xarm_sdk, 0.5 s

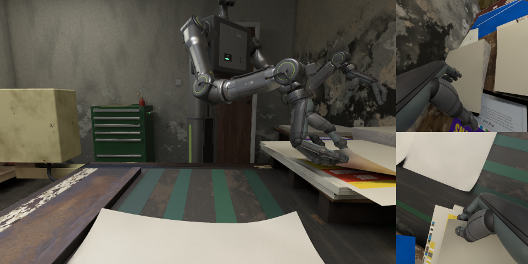R 807 -443 173, 79 25 -55, -37 -52 -77, 1, tips 18 43 148, 29 60 150, 8 63 150, -12 48 79, -26 47 71. L 729 265 294, 0 0 -100, -100 0 0, 114, tips 18 13 147, 25 -124 148, 5 -124 149, -15 -125 145, -33 -123 122. Camera 923 -1018 306, -72 67 -16, 68 73 0
right.set_servo_cartesian([807.1, -443.4, 173.1, -125.9, -18.9, -59.4])
right.set_gripper_position(7)
right.move_thumb(18.1, 42.9, 148.2)
right.move_index(28.8, 60.4, 149.7)
right.move_middle(7.5, 62.7, 149.9)
right.move_ring(-11.9, 48.2, 78.8)
right.move_little(-25.7, 46.5, 71.3)
left.set_servo_cartesian([728.7, 265.3, 294.5, 179.9, 0.1, -90.0])
left.set_gripper_position(850)
left.move_thumb(17.9, 12.6, 147.0)
left.move_index(25.1, -124.1, 148.4)
left.move_middle(4.7, -124.5, 149.1)
left.move_ring(-14.9, -125.3, 144.6)
left.move_little(-33.4, -122.9, 122.4)

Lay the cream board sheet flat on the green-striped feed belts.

right.set_servo_cartesian([797.5, -443.9, 189.4, -125.9, -18.8, -59.4])
right.set_gripper_position(1)
right.move_thumb(20.1, 70.6, 138.4)
right.move_index(24.5, 46.1, 144.1)
right.move_middle(6.5, 46.7, 142.7)
right.move_ring(-11.9, 48.2, 75.8)
right.move_little(-24.7, 46.5, 68.8)
left.set_servo_cartesian([728.9, 265.2, 294.4, 179.9, 0.0, -90.0])
